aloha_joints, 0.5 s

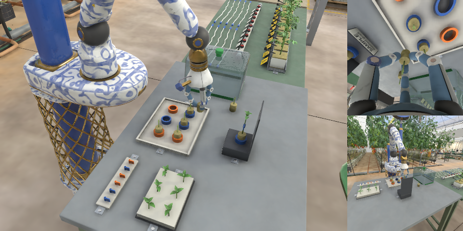R joints 20 27 28 120 -23 30 -101, 480 29 96, 12 2 -99, -57 82 -5, 22, tips 0 -20 146, 16 9 146, -16 9 146. Torso joints 589. Base. Camera 726 -745 719, -32 69 -65, 90 43 3
[0.351, 0.479, 0.484, 2.097, -0.410, 0.522, -1.763, 0.15, 0.000, -0.020, 0.146, 0.016, 0.009, 0.146, -0.016, 0.009, 0.146, 0.589, 0.000, 0.000, 0.000]

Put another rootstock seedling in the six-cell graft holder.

[0.582, 0.315, 0.526, 2.431, -0.367, 0.346, -1.928, 0.05, 0.000, -0.017, 0.145, 0.013, 0.007, 0.145, -0.012, 0.007, 0.145, 0.589, 0.000, 0.000, 0.000]
